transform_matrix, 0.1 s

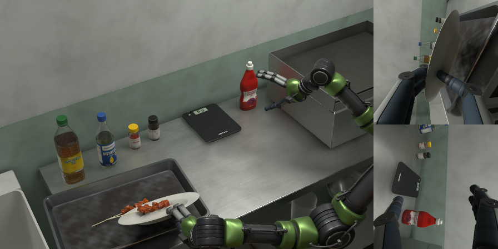R 531 -283 246, 96 -14 -26, 25 -3 97, 126, tips 0 -75 146, 12 74 147, -12 74 147. L 704 315 177, 72 -67 -19, -17 9 -98, 0, tips 0 10 142, 12 -4 146, -12 -5 147. Camera 331 1368 1356, 23 -76 -61, -96 -27 -3
right matrix: 0.140 0.253 0.957 0.531 0.990 -0.035 -0.135 -0.283 -0.001 0.967 -0.256 0.246; gripper: 0.126; thumb: 0.000 -0.075 0.146; index: 0.012 0.074 0.147; middle: -0.012 0.074 0.147
left matrix: -0.675 -0.175 0.717 0.704 -0.736 0.092 -0.670 0.315 0.051 -0.980 -0.191 0.177; gripper: 0.000; thumb: 0.000 0.010 0.142; index: 0.012 -0.004 0.146; middle: -0.012 -0.005 0.147

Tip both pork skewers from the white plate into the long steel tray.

right matrix: 0.140 0.252 0.958 0.530 0.990 -0.035 -0.135 -0.283 0.000 0.967 -0.255 0.246
left matrix: -0.675 -0.162 0.720 0.702 -0.736 0.081 -0.672 0.314 0.050 -0.983 -0.174 0.179; thumb: 0.000 -0.004 0.138; index: 0.012 0.025 0.123; middle: -0.012 0.026 0.123
